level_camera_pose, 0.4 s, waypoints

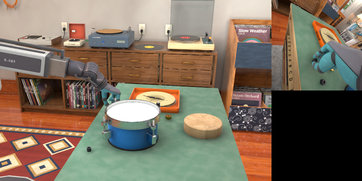R -123 566 1306, 0 100 1, 78 0 62, 8, tips 15 36 121, 23 61 122, 6 58 122, -8 29 70, -16 30 60. Base. Camera 592, 0 35 94, 100 0 0
R469642576500600501578500562008t500500500i500500500m500500500r500500500l500500500 B500500500

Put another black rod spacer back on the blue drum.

R471624568500600501578500563000t500507497i500497499m500495498r500499496l500500498
